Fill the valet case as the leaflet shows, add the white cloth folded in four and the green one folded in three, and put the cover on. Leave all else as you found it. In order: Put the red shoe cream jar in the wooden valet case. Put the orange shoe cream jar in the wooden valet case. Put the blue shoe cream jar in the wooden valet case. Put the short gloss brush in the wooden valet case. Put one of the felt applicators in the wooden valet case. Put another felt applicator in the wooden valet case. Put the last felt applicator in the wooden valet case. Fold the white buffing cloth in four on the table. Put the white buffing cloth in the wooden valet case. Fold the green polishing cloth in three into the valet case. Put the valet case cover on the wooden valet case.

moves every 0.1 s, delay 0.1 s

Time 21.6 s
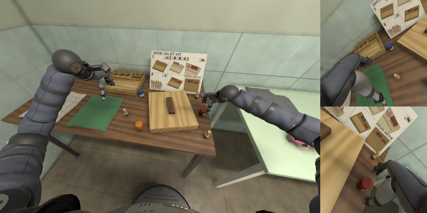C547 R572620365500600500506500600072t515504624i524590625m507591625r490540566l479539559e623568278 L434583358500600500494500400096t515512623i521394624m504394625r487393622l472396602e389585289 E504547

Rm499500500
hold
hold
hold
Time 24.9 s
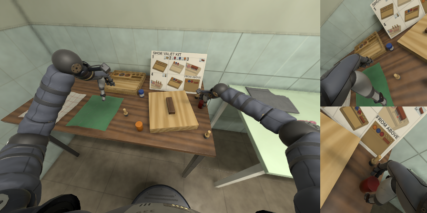C547 R576633386500600500506500600050t515513624i524578625m506578625r490540566l479539559e610574290 L434583358500600500494500400096t515512623i521394624m504394625r487393622l472396602e389585289 E504547

Rt500504500i500495500m500495500
Rt500504500i500495500m500495500
Rt500504500i500495500m500495500
Rt500504500i500495500m500495500
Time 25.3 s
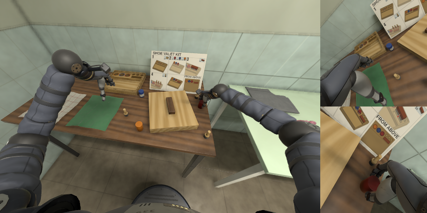C547 R576633386500600500506500600039t515518624i524572625m506572625r490540566l479539559e610574290 L434583358500600500494500400096t515512623i521394624m504394625r487393622l472396602e389585289 E504547

Rt500505500i500495500m500495500
Rt500501500i500499500m500499500
Rt501512498i499495499m500496498r500500499l500500499
R500498500t502523494i499490497m500491496r500500497l500500497
R500490500t502530491i498486496m500487495
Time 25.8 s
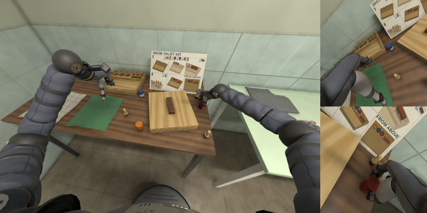C547 R576633386500600500506500600036t515519624i524570626m506569625r490540565l479540559e610574290 L434583358500600500494500400096t515512623i521394624m504394625r487393622l472396602e389585289 E504547

R500479500t502528492r500500497l500500497e503488503
R500467500t502529492i498484496m500485495r500500497
R499458500r500500497l501501498
R500453500r500500497l501501498
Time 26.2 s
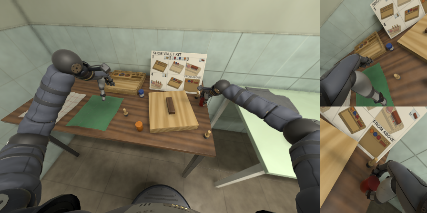C547 R576623386500600500506500600034t515521624i524570625m506569625r490540561l479540555e612568290 L434583358500600500494500400096t515512623i521394624m504394625r487393622l472396602e389585289 E504547

R500451500
R500453500r500501497l500500498
R499458500e501480503
R500468500
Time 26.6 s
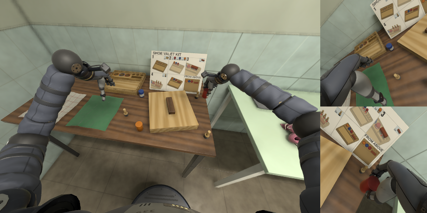C547 R576604386500600500506500600034t515521624i524569626m507569625r491540559l479541553e613562291 L434583358500600500494500400096t515512623i521394624m504394625r487393622l472396602e389585289 E504547

R500477500r499501499l500501499
R500488500
hold
Rr500501499l500501499
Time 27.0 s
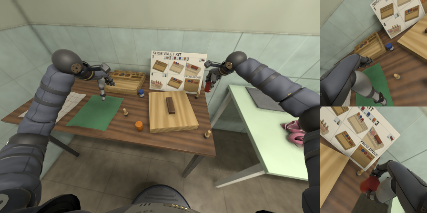C547 R576594386500600500506500600034t515521624i524569626m507569625r490541557l478542552e613557291 L434583358500600500494500400096t515512623i521394624m504394625r487393622l472396602e389585289 E504547

hold
B499500501
B493500509
B482500525
R498497498 L498499497 B470499542
